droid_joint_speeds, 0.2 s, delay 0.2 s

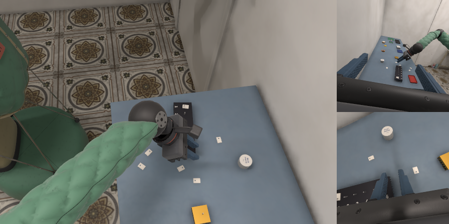R joints -28 112 25 127 -115 57 74, 700 -444 69, 59 -12 -80, -21 -98 -1, 26. L joints 66 26 -36 92 120 -63 139, 828 -4 313, -6 -100 -7, -100 7 -3, 110. Torso joints 442. Camera 544 -732 778, 13 51 -85, 98 -17 5

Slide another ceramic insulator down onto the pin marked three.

[0.02, -0.21, -0.13, -0.06, -0.13, -0.07, -0.23, 0.76, 0.00, 0.00, 0.00, 0.00, 0.00, 0.00, -0.01, 0.00, 0.001]
